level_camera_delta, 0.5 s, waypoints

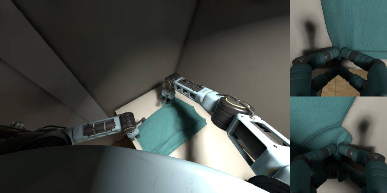R 147 703 373, 0 100 0, -90 0 43, 0, tips 19 -9 128, 19 7 127, -19 8 128, -19 -8 128. L -75 704 148, 0 100 0, 56 0 -83, 0, tips 18 9 127, 19 -6 127, -19 -5 127, -19 5 127. Base. Camera 718, 0 87 50, 100 0 0

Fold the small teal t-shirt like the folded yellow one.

R505486494500504500501t500520489i500472481m500469479r500532477 L502495497t500481489i500528481m500527481r500473481
